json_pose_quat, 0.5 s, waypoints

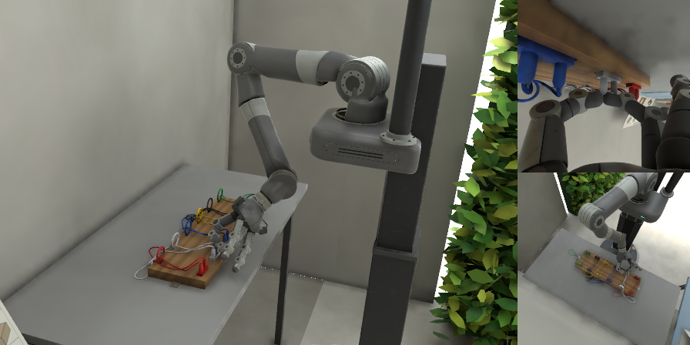R 412 169 63, 56 56 -61, -71 70 0, 0, tips 0 -12 158, 30 110 168, 0 8 161, -30 111 168. Base. Camera -93 1482 851, 26 -89 -37, -95 -30 6
{"arm": {"position": [0.412, 0.169, 0.063], "rotation": [0.409, -0.345, 0.827, 0.171], "gripper": 0.000, "thumb": [0.000, -0.012, 0.158], "index": [0.030, 0.110, 0.168], "middle": [0.000, 0.008, 0.161], "ring": [-0.030, 0.111, 0.168]}, "base": [0.000, 0.000, 0.000]}

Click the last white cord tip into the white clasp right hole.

{"arm": {"position": [0.412, 0.167, 0.061], "rotation": [0.407, -0.344, 0.829, 0.169], "thumb": [0.000, -0.007, 0.155], "index": [0.030, 0.115, 0.165], "middle": [0.000, -0.003, 0.155], "ring": [-0.030, 0.115, 0.164]}}
